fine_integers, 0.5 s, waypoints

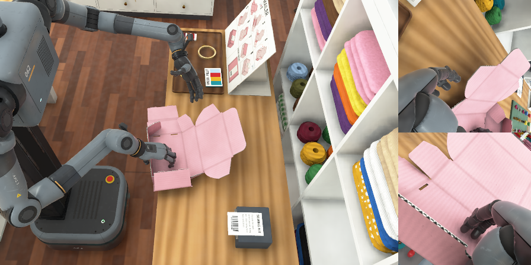R 452 -72 836, 6 1 -100, 98 18 6, 71, tips 17 3 124, 27 89 125, 6 92 124, -16 86 121. L 545 185 963, -18 -98 4, -66 16 73, 96, tips 16 32 110, 31 -124 111, 6 -125 112, -20 -126 109. Base. Camera 552 -705 1991, 4 55 -83, 100 1 5
45217,-7180,83572,19869,23786,762,7124,1702,273,12409,2744,8931,12496,560,9163,12409,-1608,8601,12127,54528,18454,96253,13786,-6948,4492,9600,1643,3173,10985,3116,-12446,11143,560,-12548,11231,-1993,-12556,10897,0,0,0

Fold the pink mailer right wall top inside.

45242,-7311,82828,20018,23944,430,7016,1703,305,12417,2735,9036,12492,560,9098,12507,-1624,8578,12127,59180,10164,92965,13181,-5225,3653,9600,1653,3169,10984,3110,-12450,11180,560,-12497,11263,-2009,-12468,10931,-12,1,-14
